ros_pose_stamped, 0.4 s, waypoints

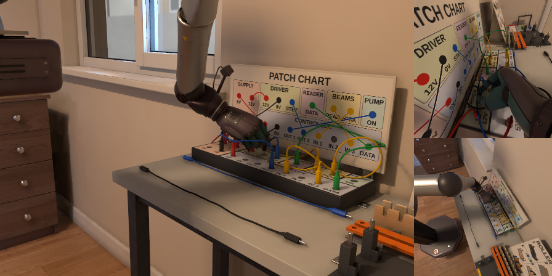R 667 -59 71, 70 -7 -71, -8 -100 2, 0, tips 15 35 124, 17 56 126, 7 44 67, -10 42 59, -21 41 54. Base. Camera -98 -701 332, 64 73 -25, 75 -66 1
pose: {position: {x: 0.6670, y: -0.0590, z: 0.0705}, orientation: {x: 0.925, y: -0.036, z: 0.378, w: 0.023}}
gripper: {position: 0.0005}
thumb: {thumb_x: 0.0149, thumb_y: 0.0347, thumb_z: 0.1244}
index: {index_x: 0.0166, index_y: 0.0562, index_z: 0.1258}
middle: {middle_x: 0.0068, middle_y: 0.0440, middle_z: 0.0666}
ring: {ring_x: -0.0097, ring_y: 0.0420, ring_z: 0.0594}
little: {little_x: -0.0211, little_y: 0.0407, little_z: 0.0538}
base: {forward: 0.0000, left: 0.0000, turn_left: 0.000}

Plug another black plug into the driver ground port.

pose: {position: {x: 0.6666, y: -0.0563, z: 0.0572}, orientation: {x: 0.925, y: -0.036, z: 0.377, w: 0.023}}
gripper: {position: 0.0000}
thumb: {thumb_x: 0.0174, thumb_y: 0.0576, thumb_z: 0.1158}
index: {index_x: 0.0204, index_y: 0.0335, index_z: 0.1157}
middle: {middle_x: 0.0068, middle_y: 0.0446, middle_z: 0.0636}
ring: {ring_x: -0.0103, ring_y: 0.0432, ring_z: 0.0560}
little: {little_x: -0.0214, little_y: 0.0417, little_z: 0.0514}
